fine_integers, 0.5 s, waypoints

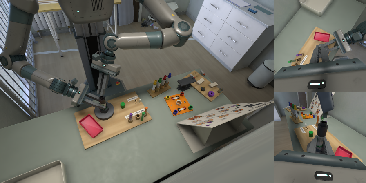R 522 -67 93, 50 77 -41, 84 -54 0, 25. L 521 -71 217, 34 -36 -87, -73 -69 0, 9. Base. Camera 992 -122 847, -53 29 -80, 39 92 8
52162,-6701,9256,-19963,-10812,-12947,2524,52078,-7124,21733,26174,-11298,6947,940,0,0,0

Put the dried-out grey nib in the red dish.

52172,-6686,9272,-19975,-10788,-12952,0,57080,-12151,20939,23033,-16620,5241,0,-3,3,-1
